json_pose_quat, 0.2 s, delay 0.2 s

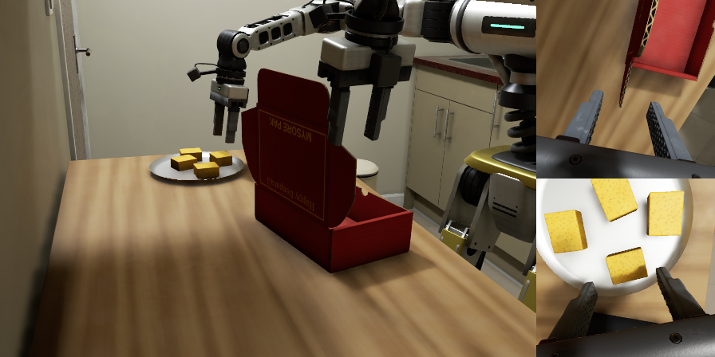R 485 -451 77, 14 -1 -99, -4 -100 0, 66. L 567 153 226, 0 -17 -99, -100 -1 0, 50. Base. Camera 1011 728 405, -46 -83 -32, -88 48 1
{"right": {"position": [0.485, -0.451, 0.077], "rotation": [0.001, 0.997, -0.019, 0.069], "gripper": 0.066}, "left": {"position": [0.567, 0.153, 0.226], "rotation": [0.061, 0.709, -0.700, 0.061], "gripper": 0.050}, "base": [0.000, 0.000, 0.000]}

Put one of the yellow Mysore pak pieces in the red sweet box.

{"right": {"position": [0.494, -0.453, 0.030], "rotation": [0.000, 0.998, -0.006, 0.070]}, "left": {"position": [0.568, 0.153, 0.226]}}
